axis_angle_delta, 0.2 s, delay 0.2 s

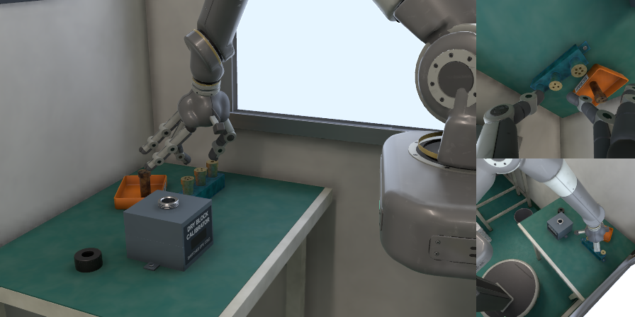R 560 -436 961, 20 -29 -94, 83 56 0, 42, tips 0 -34 175, 30 123 158, 0 31 178, -30 122 159. Camera 185 715 1377, 23 -91 -33, -97 -24 -2

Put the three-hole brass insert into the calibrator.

position: 0.0 0.0 -2.5; gripper: 3.7; thumb: 0.0 0.3 0.0; index: 0.0 0.2 -0.1; middle: 0.0 -0.4 0.0; ring: 0.0 0.3 -0.2
